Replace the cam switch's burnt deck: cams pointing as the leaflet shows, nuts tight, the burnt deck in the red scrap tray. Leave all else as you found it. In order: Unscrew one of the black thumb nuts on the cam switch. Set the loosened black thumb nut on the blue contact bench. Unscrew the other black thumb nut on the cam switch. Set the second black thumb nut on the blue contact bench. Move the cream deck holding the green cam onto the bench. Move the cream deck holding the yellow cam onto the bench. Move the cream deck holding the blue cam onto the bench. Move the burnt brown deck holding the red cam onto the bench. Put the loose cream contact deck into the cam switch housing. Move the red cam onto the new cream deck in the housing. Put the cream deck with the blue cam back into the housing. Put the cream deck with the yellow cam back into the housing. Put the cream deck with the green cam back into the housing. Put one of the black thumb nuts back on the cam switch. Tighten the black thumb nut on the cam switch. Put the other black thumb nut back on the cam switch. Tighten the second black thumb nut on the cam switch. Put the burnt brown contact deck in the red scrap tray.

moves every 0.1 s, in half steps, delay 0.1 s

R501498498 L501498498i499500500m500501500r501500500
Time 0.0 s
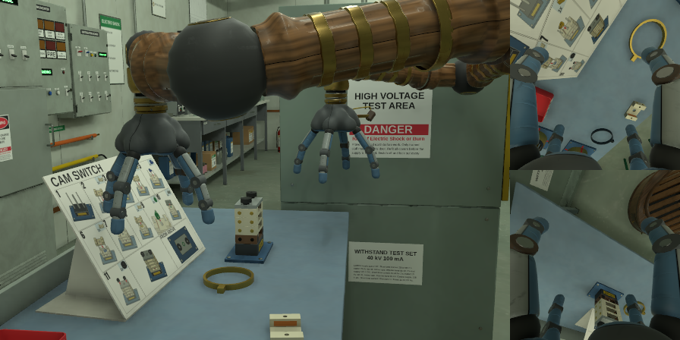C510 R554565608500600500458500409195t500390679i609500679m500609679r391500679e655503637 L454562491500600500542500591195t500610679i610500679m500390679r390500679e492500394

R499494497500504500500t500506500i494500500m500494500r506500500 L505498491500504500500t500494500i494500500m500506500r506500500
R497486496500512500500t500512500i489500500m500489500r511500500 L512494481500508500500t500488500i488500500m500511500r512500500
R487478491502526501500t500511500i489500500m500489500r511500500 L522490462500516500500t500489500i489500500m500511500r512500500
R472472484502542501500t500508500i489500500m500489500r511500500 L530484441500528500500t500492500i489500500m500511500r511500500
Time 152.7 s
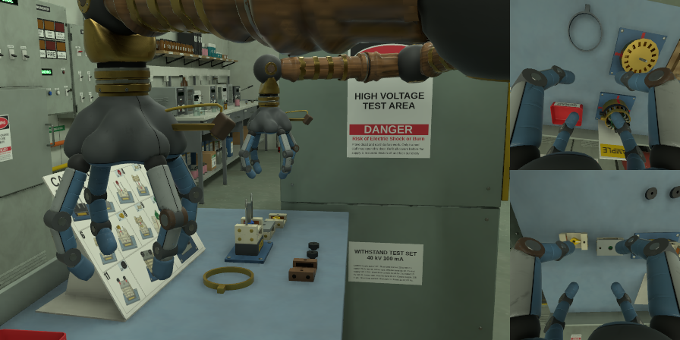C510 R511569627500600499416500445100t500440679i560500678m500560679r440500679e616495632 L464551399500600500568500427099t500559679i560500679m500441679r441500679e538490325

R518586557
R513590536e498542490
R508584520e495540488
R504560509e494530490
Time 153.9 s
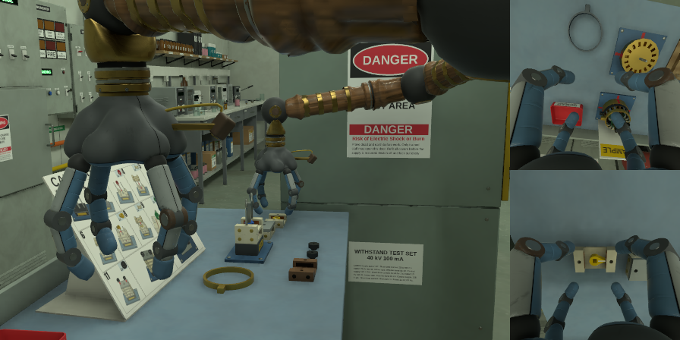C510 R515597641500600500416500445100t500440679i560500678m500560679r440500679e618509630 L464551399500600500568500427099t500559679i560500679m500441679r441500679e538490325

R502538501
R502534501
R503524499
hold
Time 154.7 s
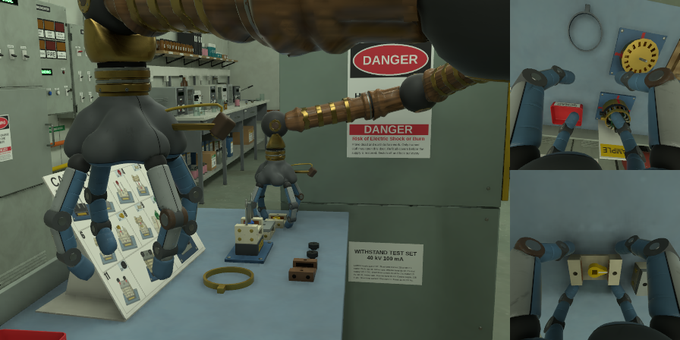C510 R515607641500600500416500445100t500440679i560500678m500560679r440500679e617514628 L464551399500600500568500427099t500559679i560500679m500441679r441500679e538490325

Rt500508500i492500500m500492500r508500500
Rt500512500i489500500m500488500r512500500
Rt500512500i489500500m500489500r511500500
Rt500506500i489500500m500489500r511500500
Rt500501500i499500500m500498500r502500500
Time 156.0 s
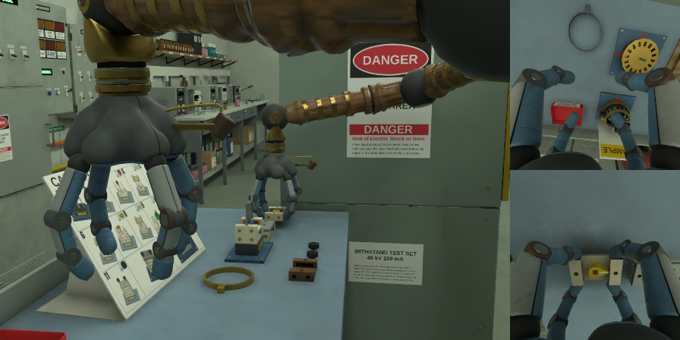C510 R515599641500600500416500445075t500453678i548499678m499547678r451501678e618511630 L464551399500600500568500427099t500559679i560500679m500441679r441500679e538490325

R499402488e496450512
R496398478e491448509
R491400464i489503497m503488496r514496496e487454504
R485408445e478460500
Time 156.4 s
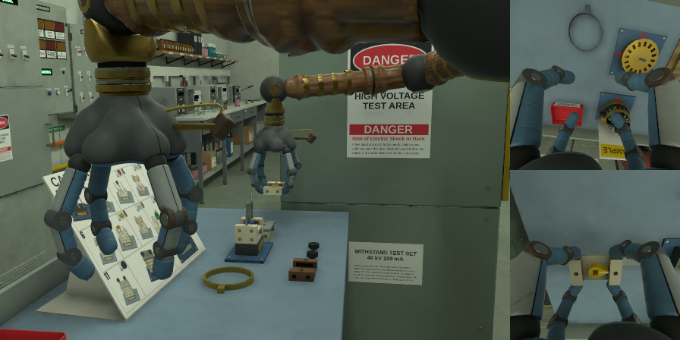C510 R514578637500600500416500445075t500453678i548499678m499547678r451501678e619501633 L464551399500600500568500427099t500559679i560500679m500441679r441500679e538490325

R481422432e469466495
R478440417i489504496r514495495e466474492
R476456407e457482487
R473474400e453494482
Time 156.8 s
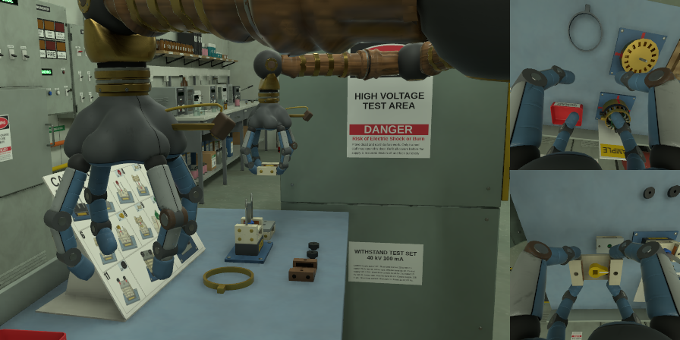C510 R509563621500600500416500445075t500453678i548499678m499547678r451501678e615493632 L464551399500600500568500427099t500559679i560500679m500441679r441500679e538490325

R472486398500498500500e444498478
R474494397r514494496e445502476
R474496397e442504472
R473498396e440506469
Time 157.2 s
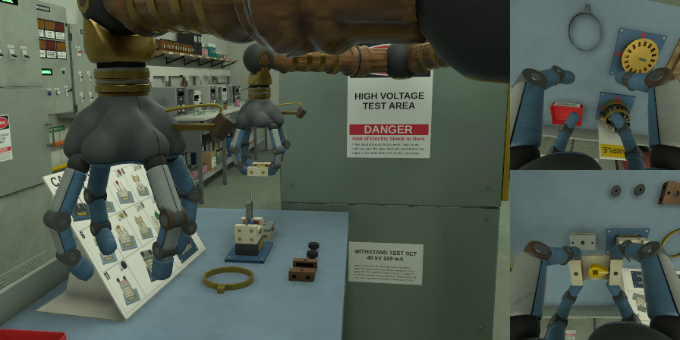C510 R503560598500600501417501445075t500453678i548499678m499547678r451501678e605492629 L464551399500600500568500427099t500559679i560500679m500441679r441500679e538490325

R473502399e439504466
R476510411
R483520428
R492526458
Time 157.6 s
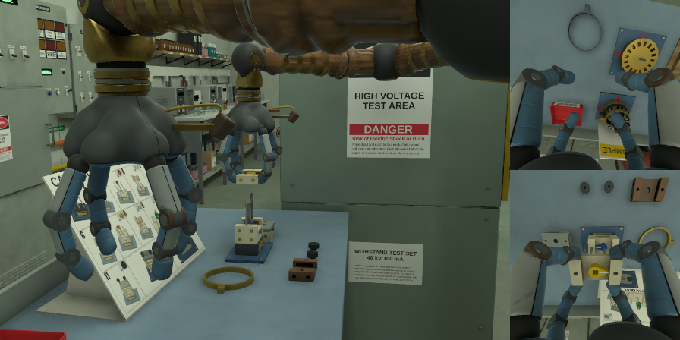C510 R497562577500600501417501445075t500453678i548499678m499547678r451501678e593492622 L464551398500600500568500427099t500559679i560500679m500441679r441500679e538490325

R498524486i489505497m504488497r514493496
R502514501
hold
hold
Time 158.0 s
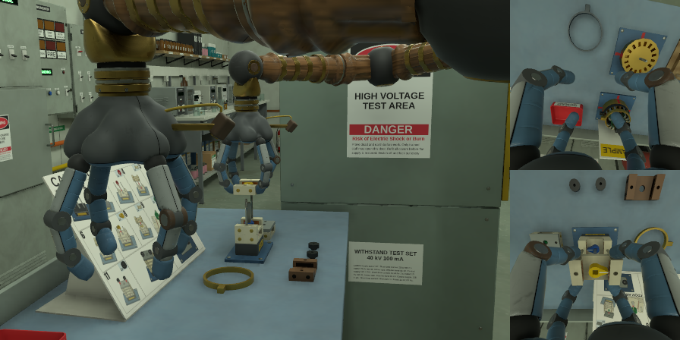C510 R496567574500600501417500445075t500453678i548499678m499547678r451500678e590496620 L464551399500600500568500427099t500559679i560500679m500441679r441500679e538490325

hold
hold
hold
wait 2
R505502503
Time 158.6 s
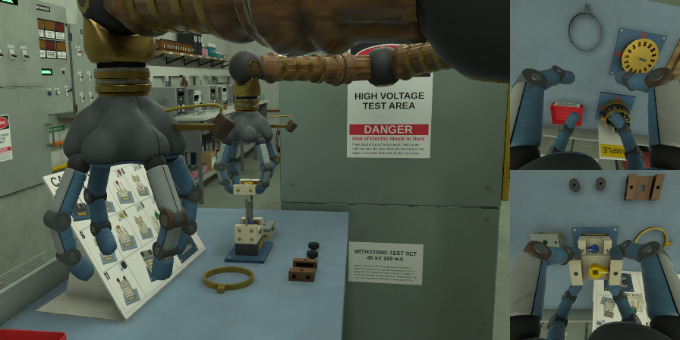C510 R496567574500600500417500445075t500453678i548499678m499547678r451500678e590496620 L464551399500600500568500427099t500559679i560500679m500441679r441500679e538490325

R505506503m505488496r514492495
R504512502
R504514502
R504514502
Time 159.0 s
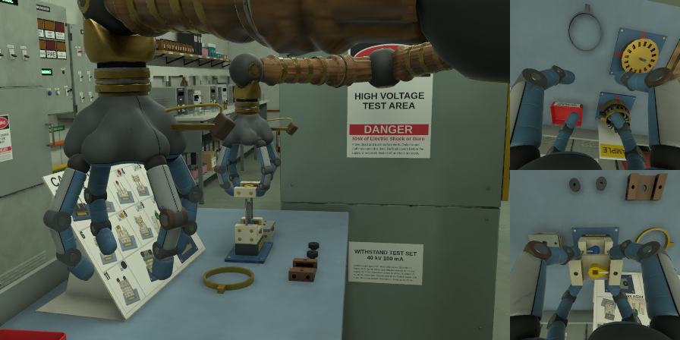C510 R496569574500600500417500445075t500453678i548499678m499547678r451500678e590497620 L464551399500600500568500427099t500559679i560500679m500441679r441500679e538490325

R504512502
R503508499e495498497
Re495496497
hold
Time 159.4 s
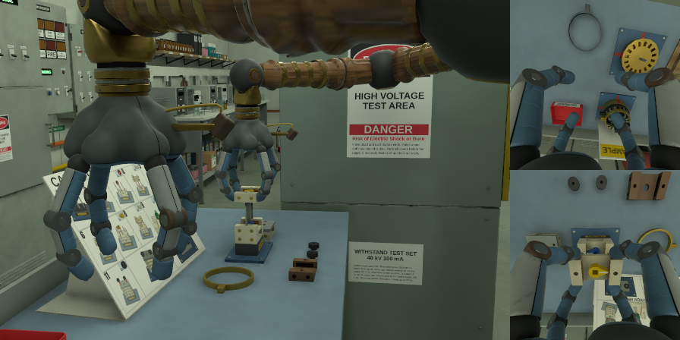C510 R496571574500600500417500445075t500453678i548499678m499547678r451500678e590498620 L464551399500600500568500427099t500559679i560500679m500441679r441500679e538490325

hold
R504508502
R502516501
R502518501m506488496
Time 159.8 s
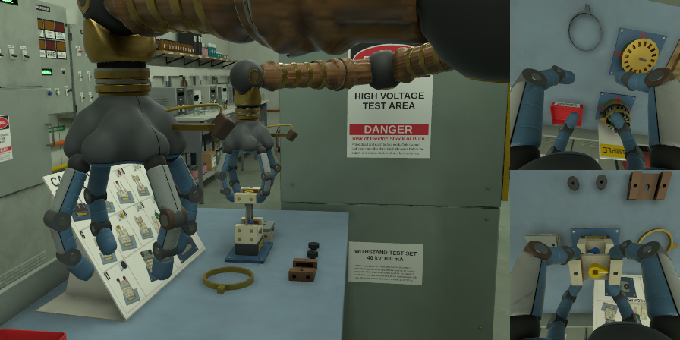C510 R496573574500600500417500445075t500453678i548499678m499547678r451500678e590498620 L464551399500600500568500427099t500559679i560500679m500441679r441500679e538490325

R503516499
R503516499
R502516501
R504518502
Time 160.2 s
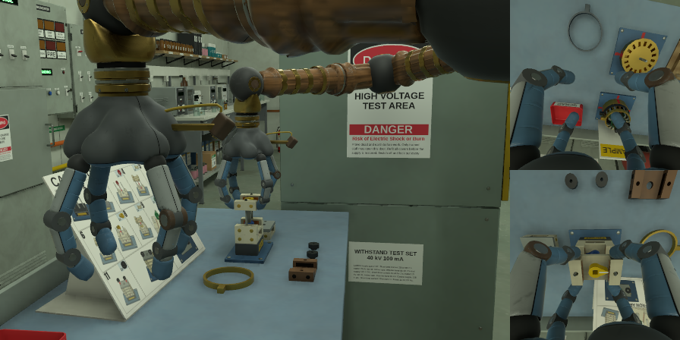C510 R496577574500600500417500445075t500453678i548499678m499547678r451500678e590501619 L464551399500600500568500427099t500559679i560500679m500441679r441500679e538490325

R504520502
R504528502
R504532502e496514494
R504528502e496512494
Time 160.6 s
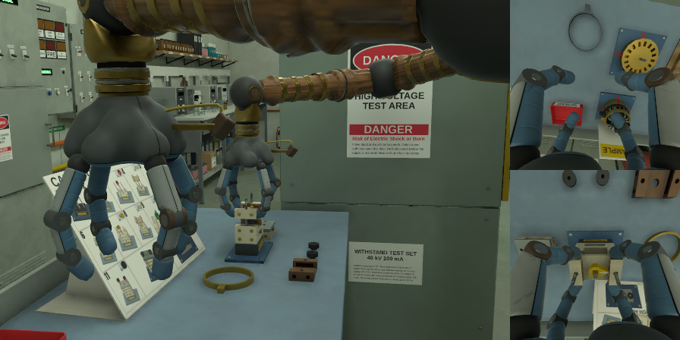C510 R496583574500600500417500445075t500453678i548499678m499547678r451500678e590504618 L464551399500600500568500427099t500559679i560500679m500441679r441500679e538490325

R504518502e496508495
R504508500
hold
Ri489505497m507489497
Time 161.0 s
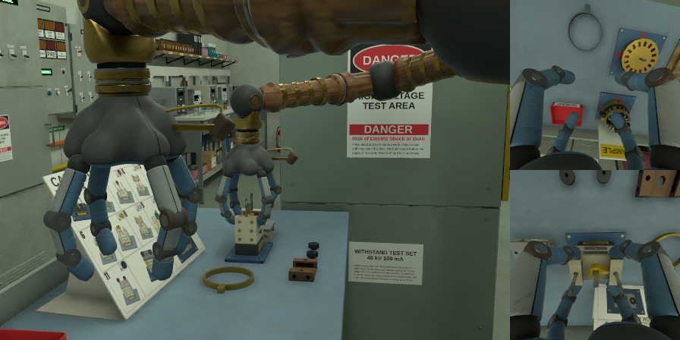C510 R496586574500600500417500445075t500453678i548499678m499547678r451500678e590506618 L464551399500600500568500427099t500559679i560500679m500441679r441500679e538490325

hold
R502500501500502500500t500507498i491504498m504491498r510496497
Rt500502499i497501499m501497499r504498499
Rt500499500i501500500m499500500r499500500
R503500499500502500500t500499500m500501500
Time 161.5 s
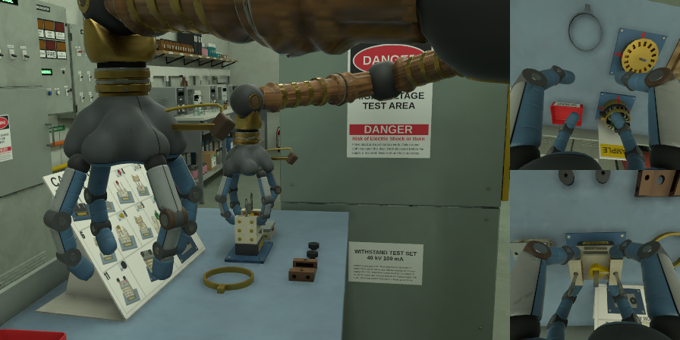C510 R496586574500600500416500446076t500452678i549499678m499548678r451501678e590506618 L464551399500600500568500427099t500559679i560500679m500441679r441500679e538490325

R504498500t500498500i502501500m500502500r498499500
R504486502t500498500i502501500m501503500r498499500
R502470501t500494500i506501500m501507500r494499500
R502440501t500491500i510501500m501510500r491499500
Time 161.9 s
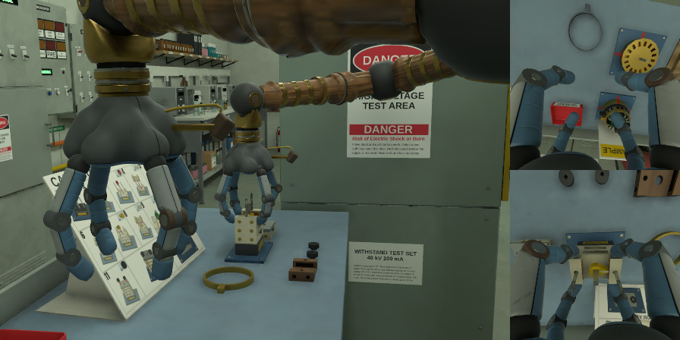C510 R496584574500600500416500446082t500449679i551499678m499550678r448500678e590505618 L464551399500600500568500427099t500559679i560500679m500441679r441500679e538490325

R504416502500498500500r493500500e495456506
R503398504i504501500e495446506
R506396510e496444507
R513424545
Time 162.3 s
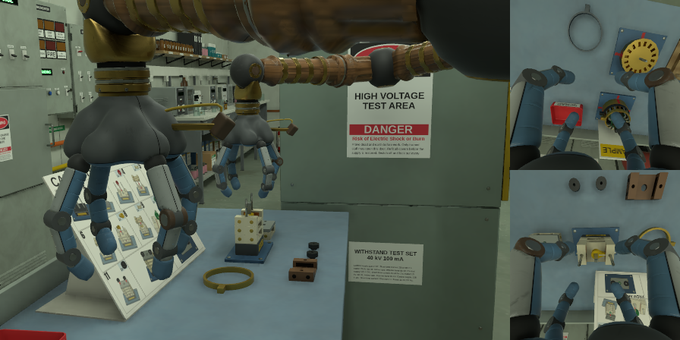C510 R496566574500600500416500445099t500441679i559500678m499559678r440500678e590497620 L464551399500600500568500427099t500559679i560500679m500441679r441500679e538490325

R522460583
R527496604i500500501e549500527
R528522607e546508524
R525548596e538520517
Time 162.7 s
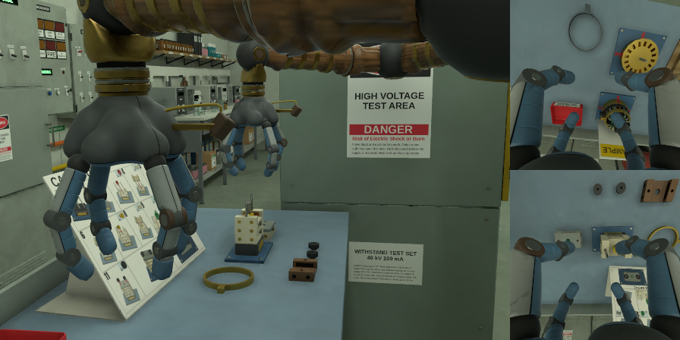C510 R500559592500600500416500445100t500441679i560500679m499560678r440500678e598491625 L464551399500600500568500427099t500559679i560500679m500441679r441500679e538490325

R521566585e530532511
R518584566e525544504
R514594548e517550498
R511598531e506550492
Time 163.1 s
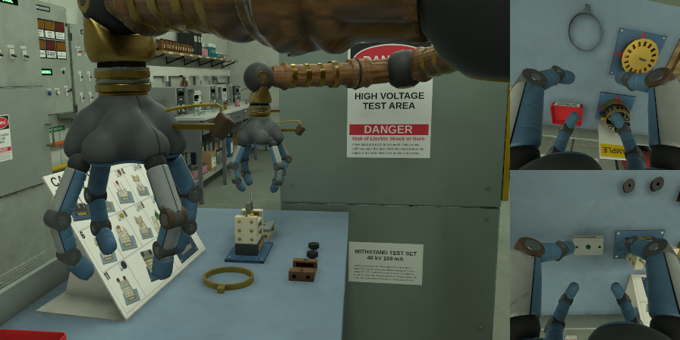C510 R504575609501600500416500445100t500441679i560500679m499560678r440500678e606498628 L464551399500600500568500427099t500559679i560500679m500441679r441500679e538490325

R507590517e501546489
R504566506e497534489
R504540502
R503516499
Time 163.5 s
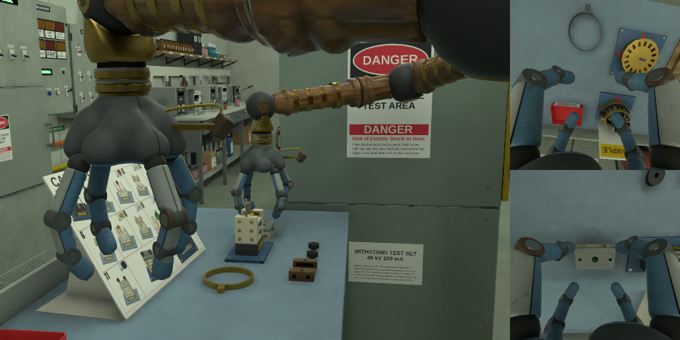C510 R505592612501600500416500446100t500441679i560500679m499560678r440500678e608507627 L464551399500600500568500427099t500559679i560500679m500441679r441500679e538490325

hold
hold
R502510501
R502524501
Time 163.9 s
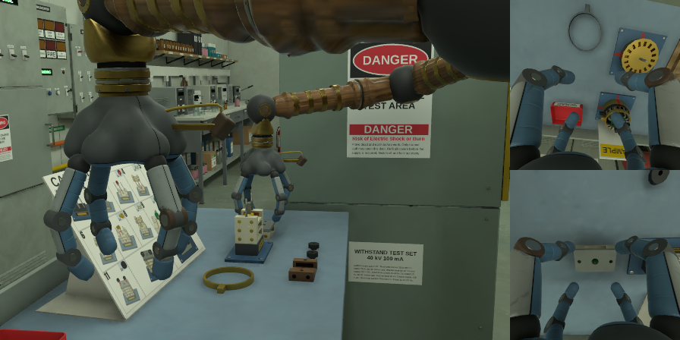C510 R505594612500600500416500446100t500441679i560500679m499560678r440500678e608508627 L464551399500600500568500427099t500559679i560500679m500441679r441500679e538490325

R500538500499502502500
R502544501
R504538502
R504526502e492510494
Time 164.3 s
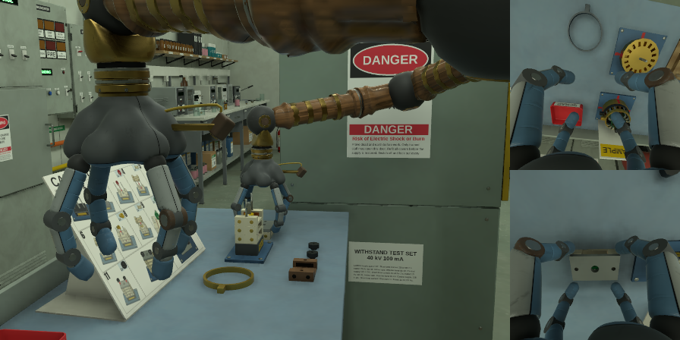C510 R505602612500600500416500446100t500441679i560500679m499560678r440500678e608513625 L464551399500600500568500427099t500559679i560500679m500441679r441500679e538490325

R502510501
hold
hold
hold
R504500502t500502500i497500500m501498500r502500500
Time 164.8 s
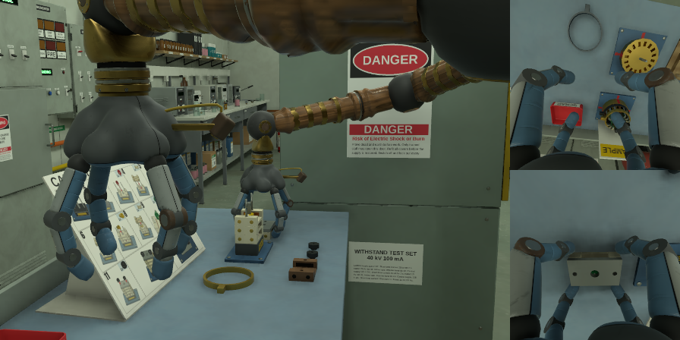C510 R505605612500600500416500446100t500441679i560500679m499560678r440500678e607514625 L464551399500600500568500427099t500559679i560500679m500441679r441500679e538490325

Rt500508500i491500500m501492500r508500500
Rt500512500i488500500m500489500r511500500
Rt500512500i488500500m500489500r511500500
Rt500510500i498500500m500489500r511500500
